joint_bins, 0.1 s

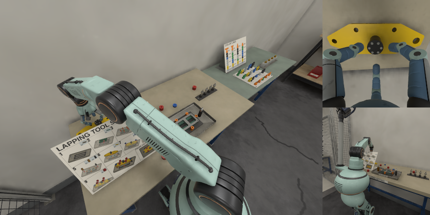R joints -24 55 49 -3 69 -31, 607 272 96, 0 1 -100, 56 83 1, 58, tips 0 -37 146, 32 19 147, -32 19 147. Torso joints 287. Base. Camera 35 166 694, 53 -37 -77, -57 -82 0

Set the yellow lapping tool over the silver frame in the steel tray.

129 130 129 128 125 128 100 128 129 128 126 127 128 130 127 128 128 128 128 128
